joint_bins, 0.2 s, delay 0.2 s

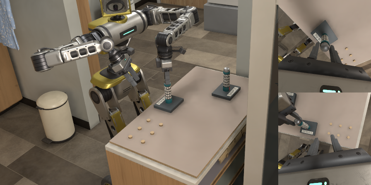R joints 138 77 -119 133 -82 69 23, 385 -235 220, 43 27 -86, 53 -85 0, 40. L joints 101 2 -93 81 -79 89 126, 419 -65 155, 0 0 -100, 74 -68 0, 34. Torso joints 432. Base. Camera 1522 -1225 1080, -64 56 -52, 71 70 -10

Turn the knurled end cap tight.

128 128 128 128 128 128 128 92 128 128 128 128 128 128 129 0 128 128 128 128
